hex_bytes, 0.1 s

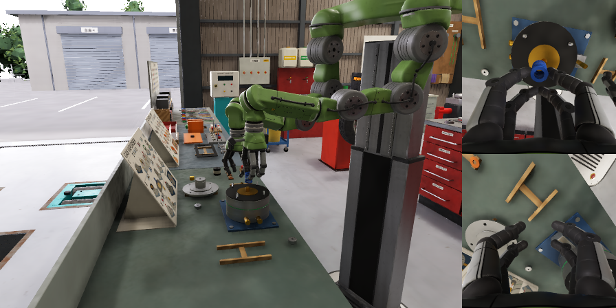R 23 419 1201, 0 100 0, 81 0 -59, 41, tips 18 -29 146, 18 28 146, -18 29 146, -18 -28 146. L 74 358 1001, 0 100 -1, -28 1 96, 20, tips 19 18 146, 18 -18 147, -18 -6 145, -18 5 145. Base. Camera 519, 0 28 96, 100 1 0

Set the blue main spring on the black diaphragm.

800800800800800800AB88008008008008008008008008008008008007FF81483D800800800F4E800800800800800800800800800800800800800800800
